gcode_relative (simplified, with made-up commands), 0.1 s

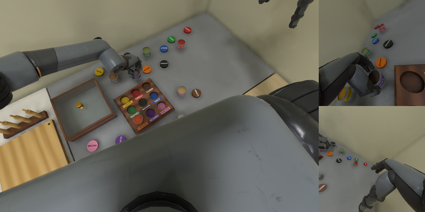R 338 -503 403, 0 0 -100, 100 0 0, 96, tips 17 -13 122, 29 106 123, 6 107 125, -13 40 67. L 558 -74 54, 1 0 -100, -76 66 -1, 54, tips 17 -11 124, 27 -81 125, 6 -82 125, -13 -40 66. Base. Head -23 69. Camera 102 -22 669, 33 -14 -93, -39 -92 0

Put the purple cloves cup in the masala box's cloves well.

T2 G91 G1 X-0.3 Y-0.1 Z-4.7 A0.0 B0.0 C0.0 S45.2
T2 M100 (thumb) 0.0 -1.0 0.0
T2 M100 (index) -0.1 1.2 0.0
T2 M100 (middle) 0.0 1.2 0.0
